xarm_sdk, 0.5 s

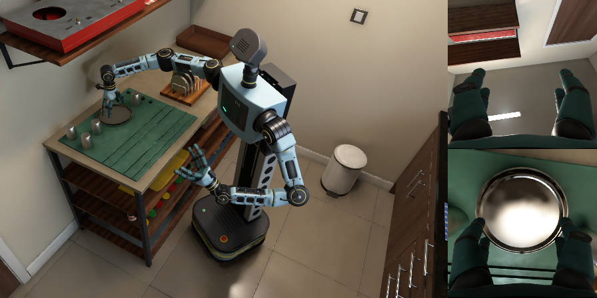R 480 -579 910, -1 0 -100, -82 -58 0, 112, tips 19 -66 131, 19 66 131, -19 66 131, -19 -66 131. L 420 128 1147, 46 -60 66, 78 62 2, 112, tips 19 66 131, 19 -66 131, -19 -66 131, -19 66 131. Base. Camera 861 893 2128, -44 -54 -72, -83 55 10
right.set_servo_cartesian([480.5, -579.3, 910.2, 179.9, 0.4, -54.6])
right.set_gripper_position(850)
right.move_thumb(19.1, -66.2, 130.8)
right.move_index(18.6, 66.3, 130.9)
right.move_middle(-18.6, 66.2, 130.9)
right.move_ring(-18.6, -66.1, 131.1)
left.set_servo_cartesian([420.5, 128.0, 1147.4, 1.9, 48.7, -50.0])
left.set_gripper_position(850)
left.move_thumb(18.6, 66.1, 131.1)
left.move_index(18.6, -66.1, 131.0)
left.move_middle(-18.6, -66.1, 131.0)
left.move_ring(-18.6, 66.1, 131.0)
base.move(0.0, 0.0, 0.0)

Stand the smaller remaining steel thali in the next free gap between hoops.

right.set_servo_cartesian([480.0, -579.9, 871.5, 179.9, -0.3, -54.6])
right.move_index(18.6, 65.6, 130.6)
right.move_middle(-18.6, 66.1, 130.7)
right.move_ring(-18.6, -66.1, 130.9)
left.set_servo_cartesian([420.5, 127.9, 1147.3, 1.9, 48.7, -50.0])
left.move_thumb(18.6, 66.1, 131.0)
left.move_index(18.6, -66.2, 131.0)
left.move_middle(-18.6, -66.2, 131.0)
left.move_ring(-18.6, 66.2, 131.0)
base.move(-0.1, 0.0, 0.0)
